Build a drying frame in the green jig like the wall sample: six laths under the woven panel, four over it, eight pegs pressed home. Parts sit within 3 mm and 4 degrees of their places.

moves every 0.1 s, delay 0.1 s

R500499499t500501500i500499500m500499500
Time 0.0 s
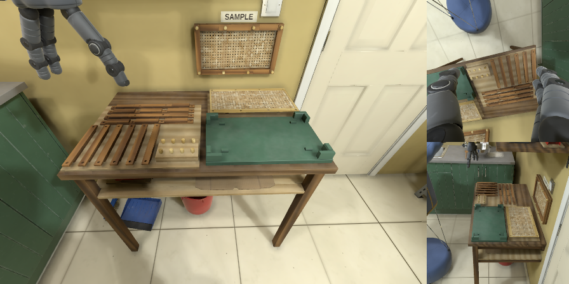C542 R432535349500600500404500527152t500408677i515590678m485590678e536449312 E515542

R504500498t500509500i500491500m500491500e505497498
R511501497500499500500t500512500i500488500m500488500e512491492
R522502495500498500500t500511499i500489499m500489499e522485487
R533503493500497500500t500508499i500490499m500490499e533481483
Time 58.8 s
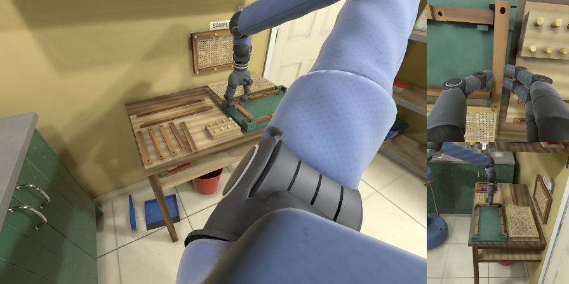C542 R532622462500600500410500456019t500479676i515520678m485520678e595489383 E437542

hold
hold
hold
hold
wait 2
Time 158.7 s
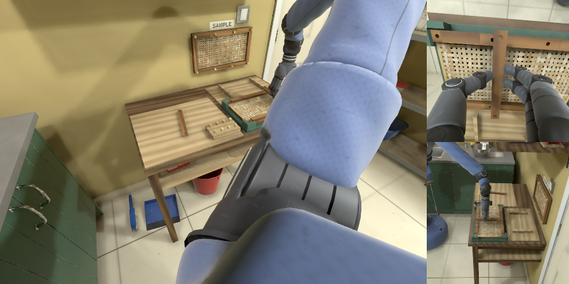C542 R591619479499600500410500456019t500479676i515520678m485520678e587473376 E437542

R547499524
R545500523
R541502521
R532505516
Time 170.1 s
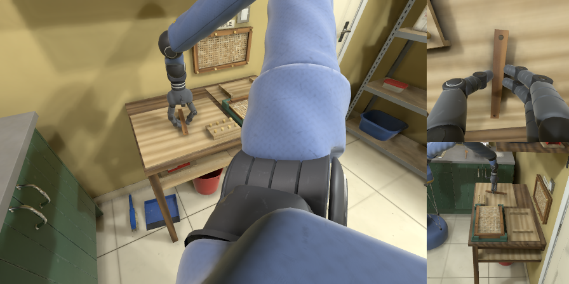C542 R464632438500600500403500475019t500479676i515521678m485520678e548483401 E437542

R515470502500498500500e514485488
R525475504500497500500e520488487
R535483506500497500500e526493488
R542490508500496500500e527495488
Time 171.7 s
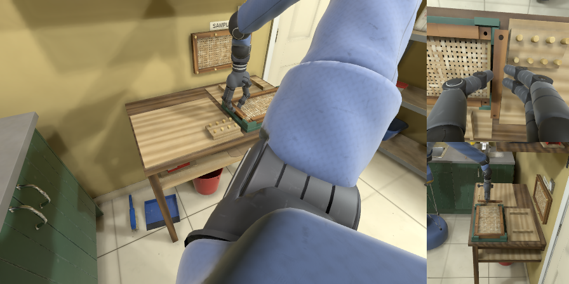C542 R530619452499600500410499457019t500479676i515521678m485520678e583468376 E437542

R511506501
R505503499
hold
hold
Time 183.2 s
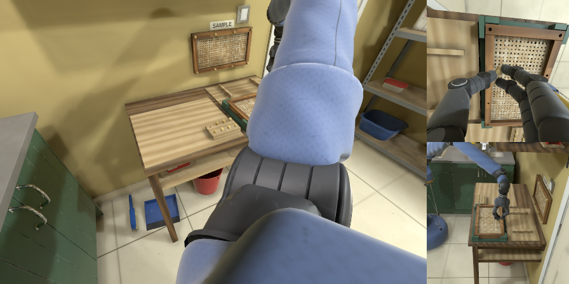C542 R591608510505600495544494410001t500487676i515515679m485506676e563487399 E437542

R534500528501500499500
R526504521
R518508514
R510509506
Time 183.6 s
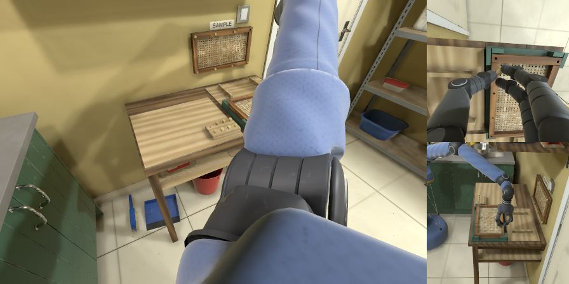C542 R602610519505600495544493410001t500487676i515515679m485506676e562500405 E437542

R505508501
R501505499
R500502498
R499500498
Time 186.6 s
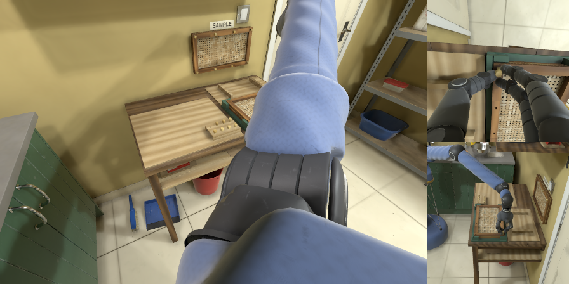C542 R604622521503600497544497410000t500487676i515514679m485506676e566509407 E437542

hold
Rt500503499i500495498
Rt500501500i500499500
Rt500499500i500501500m500502500
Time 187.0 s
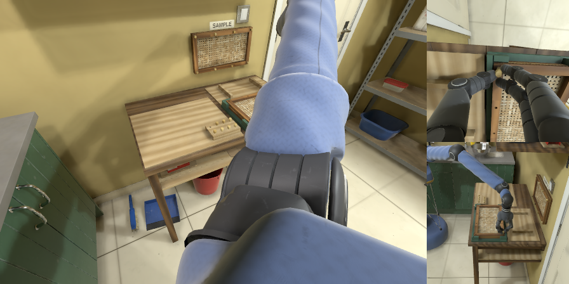C542 R604622521503600497544497410001t500486677i515515679m485506676e566509407 E437542

Rt500497500i500503500m500503500
Rt500496499i500504499m500505500
Rt500494500i500505500m500509501
Rt500496500i500502500m500509502
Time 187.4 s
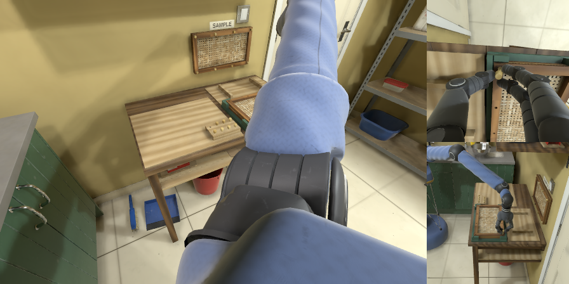C542 R604622521503600497544497410008t500483676i515518679m485509676e566509407 E437542

Rm500507502
Ri500499499m500504501
hold
R500494498m500502500
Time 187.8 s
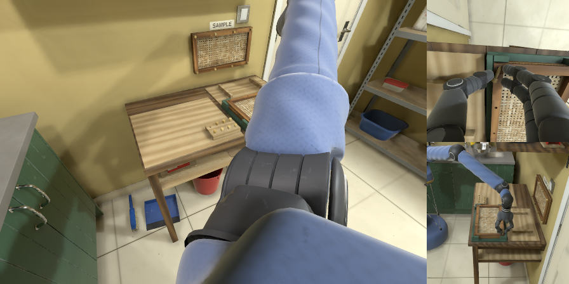C542 R604622521503600497544497410016t500480676i515519678m485518678e566509407 E437542

R500489498
R500483497
R501480496501500502500
R504483493502500503500
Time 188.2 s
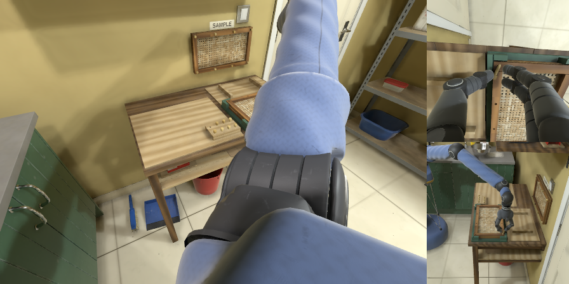C542 R604616521502600498544498410016t500480676i515519678m485519678e567505405 E437542

R508490489502500502500
R510497488
R507502490500499501500
R504505494
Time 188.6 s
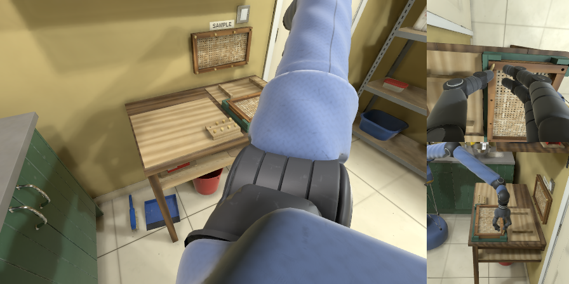C542 R607615517499600500544500410016t500480676i515519678m485519678e572501402 E437542

R502506496500500500500
R500507497
R500507498
R500507498
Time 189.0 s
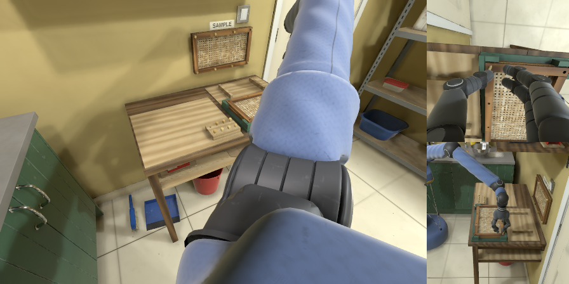C542 R608618516499600500544500410016t500480676i515519678m485519678e572502402 E437542

R500506498
R500506498
R500506498
R500505498
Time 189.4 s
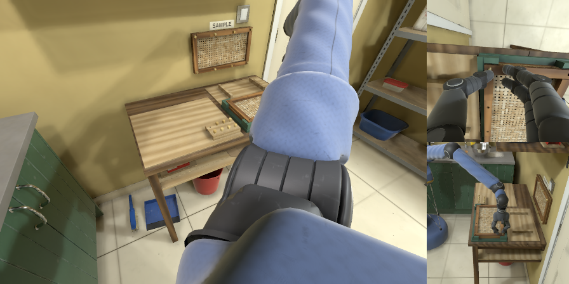C542 R608622516499600500544500410016t500480676i515519678m485519678e573504402 E437542

hold
Rt500498501
Rt500497501
hold
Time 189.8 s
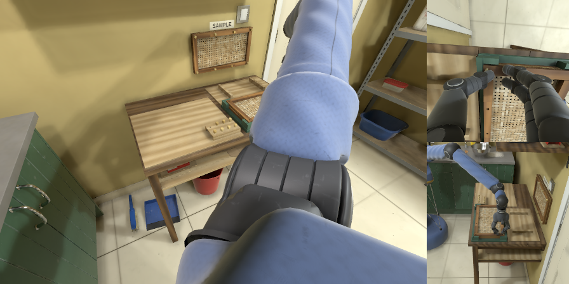C542 R608623516499600500544500410016t500481676i515519678m485519678e573505403 E437542

Rt500499500
hold
R500497498
hold
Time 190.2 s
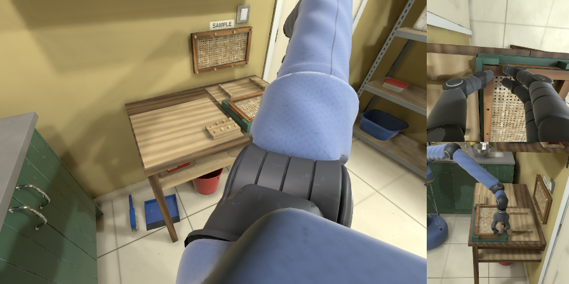C542 R608623516499600500544500410017t500479676i515519678m485519678e573505403 E437542

hold
hold
hold
hold
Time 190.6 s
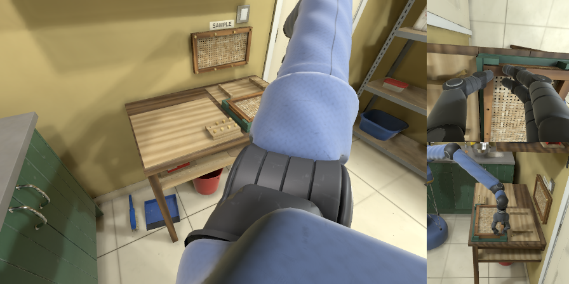C542 R608623516499600500544500410017t500479676i515519678m485519678e573505403 E437542

hold
R499492498
R497485496
R490480489
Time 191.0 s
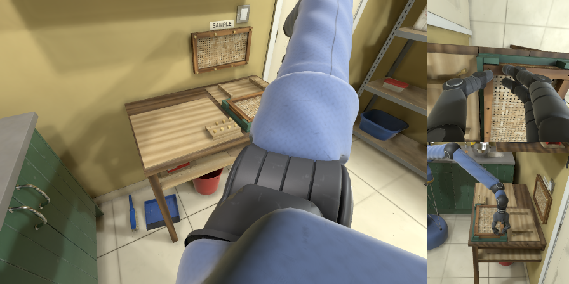C542 R608621516499600500544500410017t500479676i515519678m485519678e573504402 E437542

R482479481
R473482473
R467488468e505475485
R463494465
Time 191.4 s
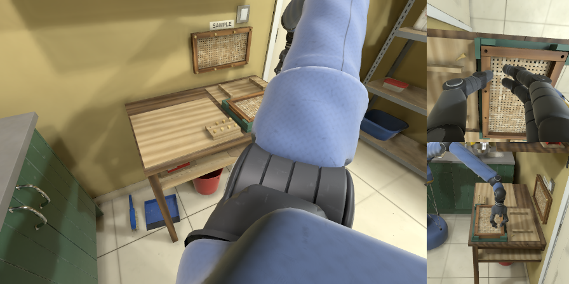C542 R599614508499600501544501410017t500479676i515519678m485519678e574491396 E437542

R461498463
R461498462
R461498461
R462498462
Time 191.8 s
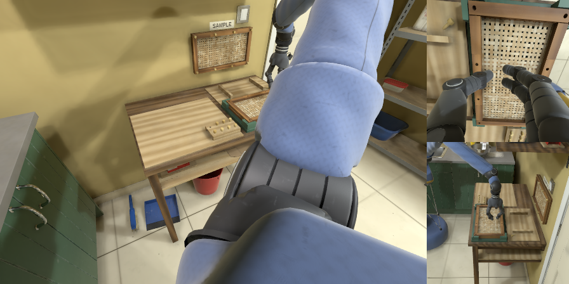C542 R582614492500600501544501410017t500479676i515519678m485519678e577477386 E437542

R461498462
R461498462
R461498462
R462498462
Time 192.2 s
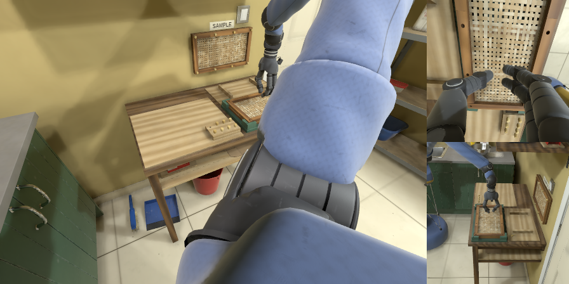C542 R564614476500600501544501410017t500479676i515519678m485519678e579468378 E437542

R462498462
R461498462
R462498462
R462498462
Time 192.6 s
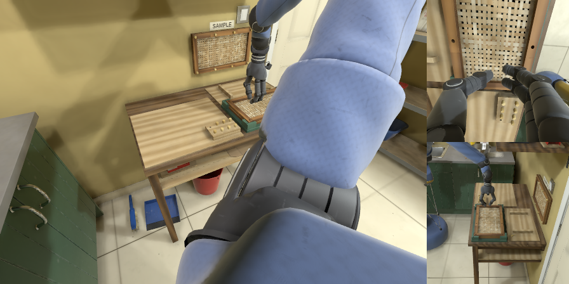C542 R547614460500600501544501410017t500479676i515519678m485519678e580463372 E437542

R461498462
R461498462
R461498462
R462499462
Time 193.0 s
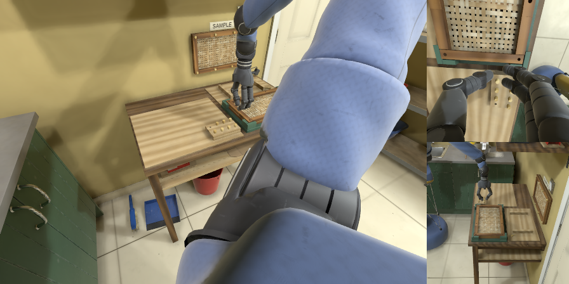C542 R530614445500600501544501410017t500479676i515519678m485519678e580459369 E437542

R462499463500500501500
R461498462
R461499462
R465504465
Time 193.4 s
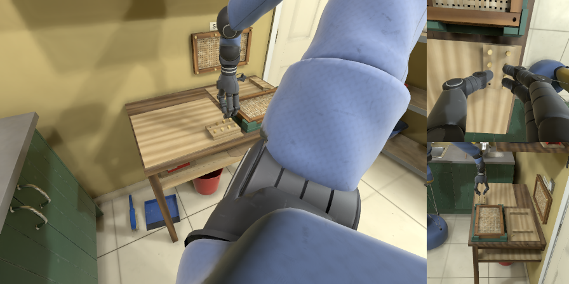C542 R513614429499600501544501410017t500479676i515519678m485519678e579458369 E437542

R470510470e489508514
R478514478
R487515486
R494511493
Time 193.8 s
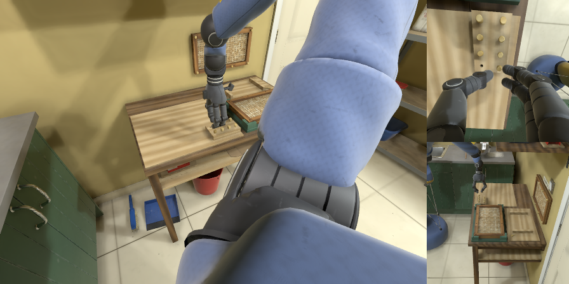C542 R501620418499600501544501410017t500479676i515519678m485519678e575461375 E437542

R499506497
R500501498
R500499498
hold
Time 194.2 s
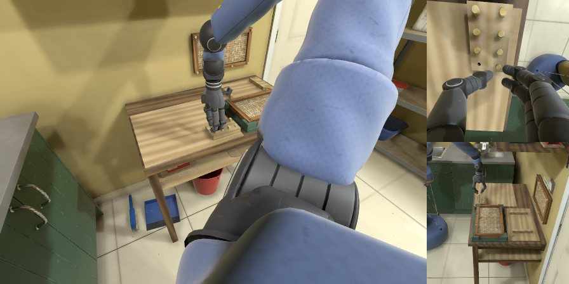C542 R500622417499600501544501410017t500479676i515519678m485519678e574463376 E437542

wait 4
R501499499
R501500499
hold
hold
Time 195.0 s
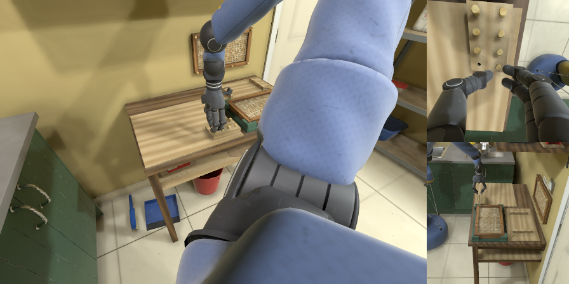C542 R500622417499600501544501410017t500479676i515519678m485519678e575463376 E437542

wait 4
R501502499
R501506499
R500509499
R500510499
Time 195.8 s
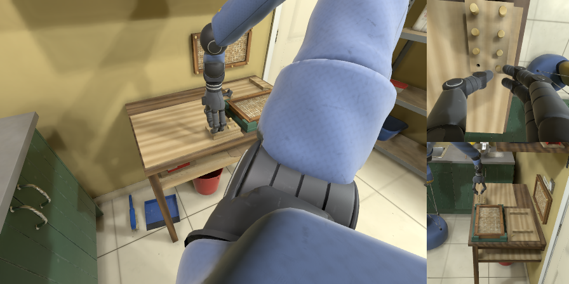C542 R501625417499600500544501410017t500479676i515519678m485519678e574465378 E437542

R500509499
R501506498
R501502498
hold
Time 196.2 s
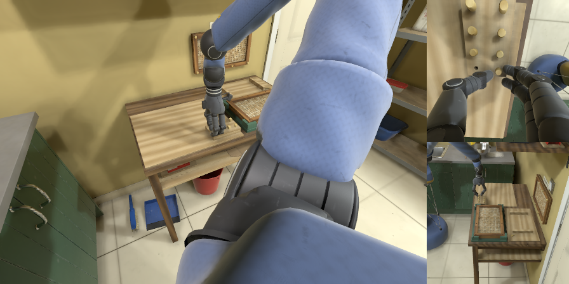C542 R501628417499600500544501410017t500479676i515519678m485519678e574467380 E437542

hold
R500499499t500505500i500496500m500496500
hold
Rt500505500i500496500m500496500
Rt500505500i500496500m500495500
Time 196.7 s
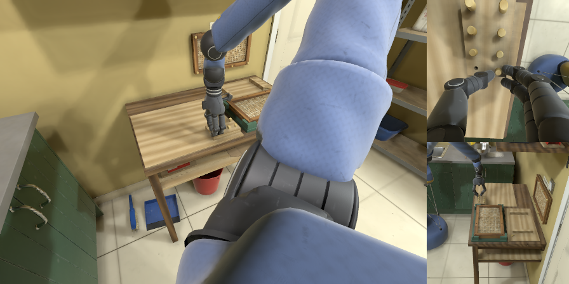C542 R501628417499600501544501410010t500483676i515516678m485516678e574467380 E437542

Rt500505500i500499500
Rt500499500i500501500m500495500
Rm500495500
Rm500495500
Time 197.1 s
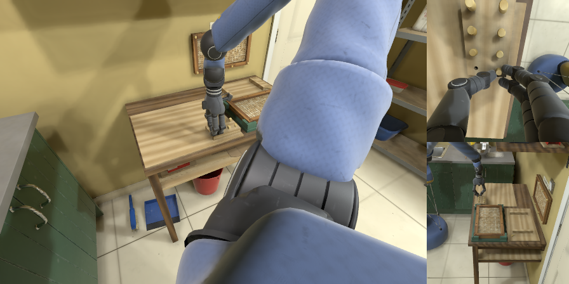C542 R501628417499600501544501410006t500485677i515516678m485511678e574467380 E437542

Rt500504499i500497499m500500499
Rt500507498i500495499m500499499
Rt500509497i500493498m500498498
hold
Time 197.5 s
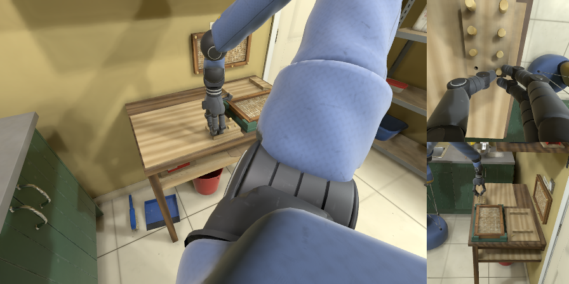C542 R501628417499600501544501410003t500486676i515516678m485508677e574467380 E437542

Ri500492497m500497499
hold
hold
R500492499
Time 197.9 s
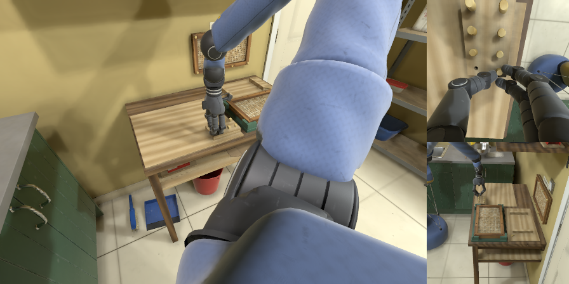C542 R501628417499600501544501410000t500488676i515516678m485505676e574467380 E437542

R500485499
R501474499
R502466500
R507465505
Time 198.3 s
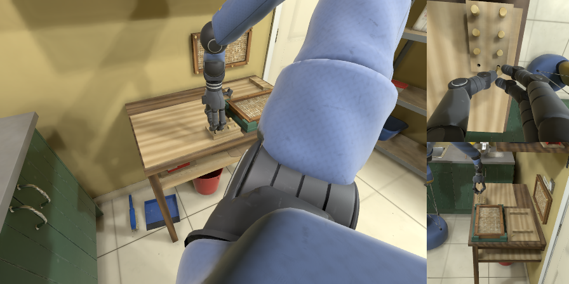C542 R501619417499600501544501410000t500488676i515516678m485505676e576461374 E437542

R513471512e503486483
R522481521
R529489529
R534495534
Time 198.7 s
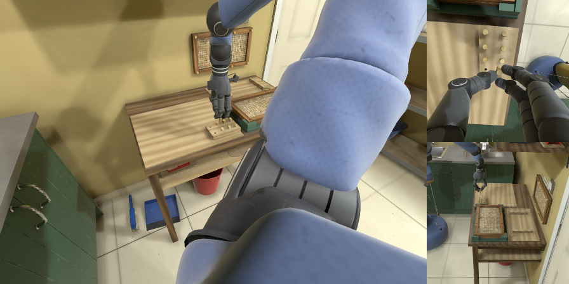C542 R510610426499600500544501410000t500488676i515516678m485505676e579457367 E437542

R536497536500500499500
R537498536
R536498536500500498500
R537498536e494505510
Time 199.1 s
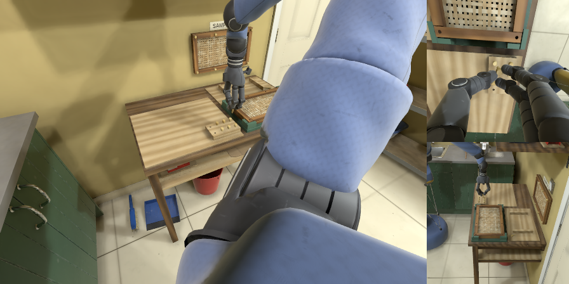C542 R526609442500600499544500410000t500488676i515516678m485505676e580458368 E437542

R536498536e494506511
R537498537500501499500
R537498536
R537498536500500498500
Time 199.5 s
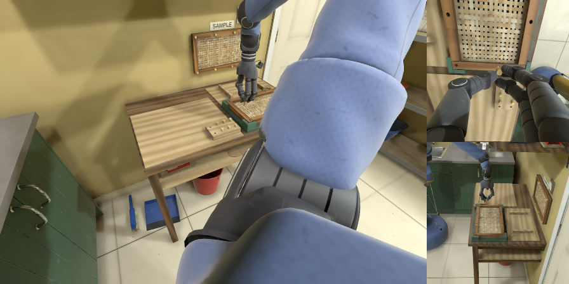C542 R542610458500600498543498410000t500488676i515516678m485505676e578461372 E437542

R537497537
R536498537500500498500i500491497
R536498536
R537498536
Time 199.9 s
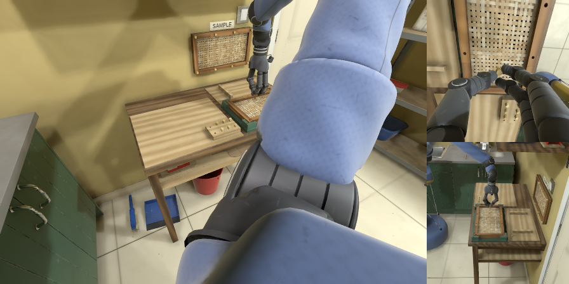C542 R558609475502600497543496410000t500488676i515516678m485505676e574465378 E437542

R537498536500500498500
R537497536
R536498536
R537498536501500499500
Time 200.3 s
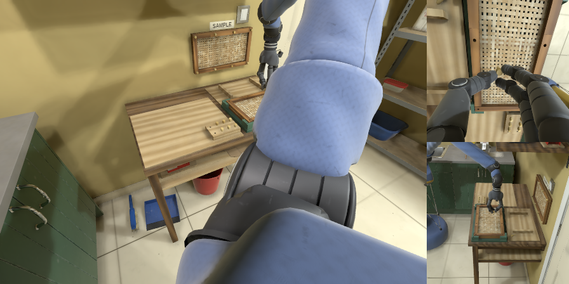C542 R574609491504600496543494410000t500488676i515516678m485505676e570473387 E437542

R537498536
R536498536500500499500
R536498536
R536499535501500498500
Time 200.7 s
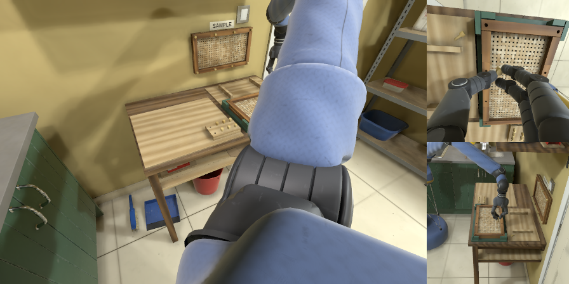C542 R590609507504600494543493410000t500488676i515516678m485505676e564487398 E437542

R535500532
R528504525
R520508518
R511509510
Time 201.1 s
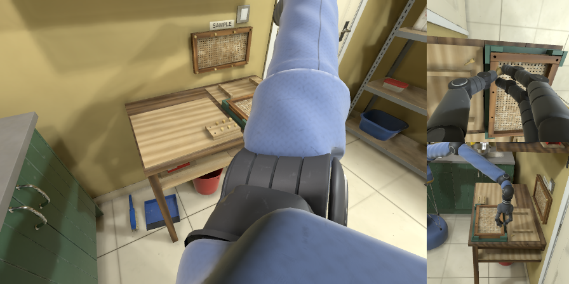C542 R602611519506600495543493410000t500488676i515516678m485505676e561503406 E437542

R506508504
R502506500
R500502498
hold
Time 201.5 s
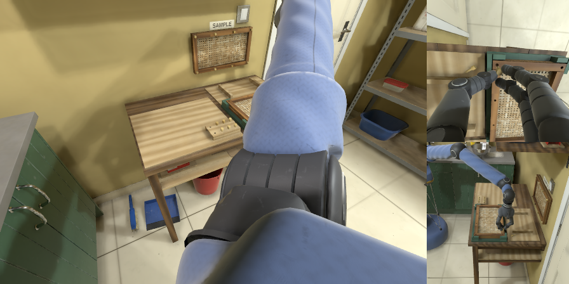C542 R604614521506600495543493410000t500488676i515516678m485505676e562507407 E437542

hold
hold
Rt500505498i500490496
hold
hold
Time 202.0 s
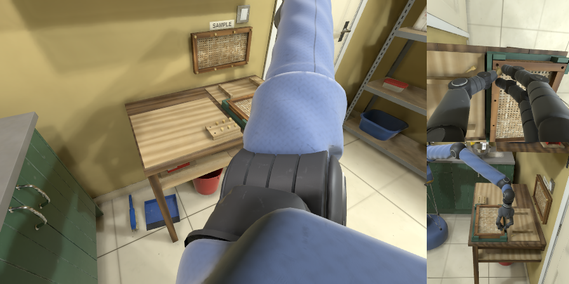C542 R604614521506600495543493410000t500488676i515515678m485505676e562507407 E437542

R500500499499500500500
R501502499
R501505499499500501500
R500505499499500501500
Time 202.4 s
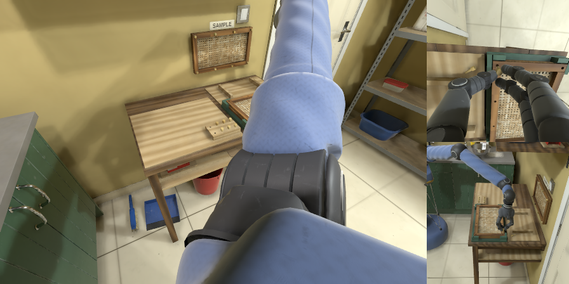C542 R604615521506600494543492410000t500488676i515515678m485505676e561509408 E437542

R500504498
R499501498
hold
hold
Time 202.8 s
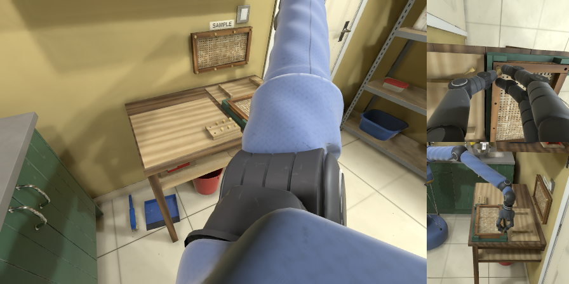C542 R604617522505600493543492410000t500488676i515515678m485505676e561511409 E437542

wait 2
R499499497
R499500497
R499501497
R499502497
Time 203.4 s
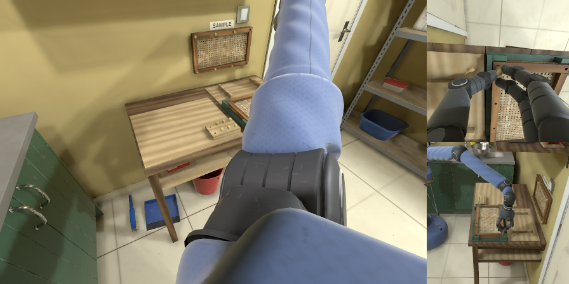C542 R604618521505600493543492410000t500488676i515515678m485505676e561511409 E437542

R499504498
R500505498
R500506498
R500504497
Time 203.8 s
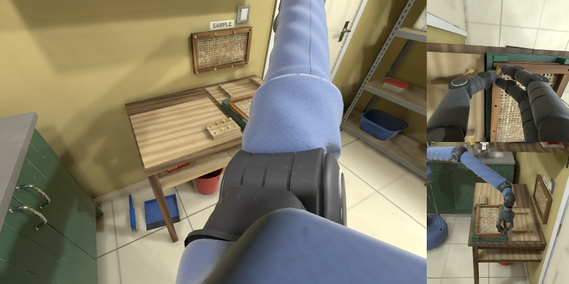C542 R604621522505600493543492410000t500488676i515515678m485505676e561513410 E437542

R500503497
hold
hold
hold
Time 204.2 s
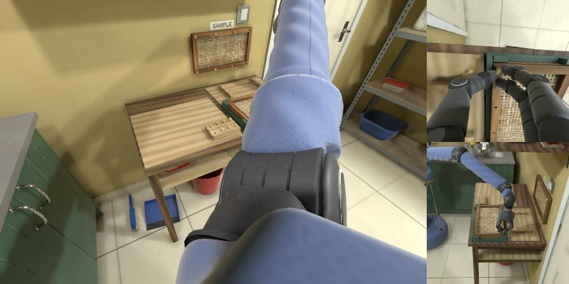C542 R604622522505600493543492410000t500488676i515515678m485505676e562513410 E437542

hold
hold
Rt500504499i500493497
Rt500501500i500497499
